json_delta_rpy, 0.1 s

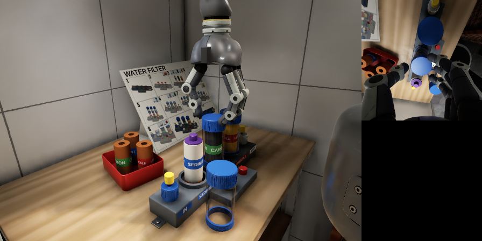R 520 73 911, 0 0 -100, -74 -68 0, 63, tips 0 -45 176, 30 22 179, 0 42 178, -30 32 178. Camera 41 310 1081, 90 -28 -34, -31 -95 -3

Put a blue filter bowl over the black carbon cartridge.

{"arm": {"position": {"x": 0.0, "y": -0.2, "z": 1.5}, "rotation": {"roll": 0.0, "pitch": 0.0, "yaw": 11.8}, "grip": 0.46, "thumb": {"thumb_x": 0.0, "thumb_y": 1.7, "thumb_z": 0.0}, "index": {"index_x": 0.0, "index_y": 5.7, "index_z": -0.5}, "middle": {"middle_x": 0.0, "middle_y": -2.5, "middle_z": 0.0}}}
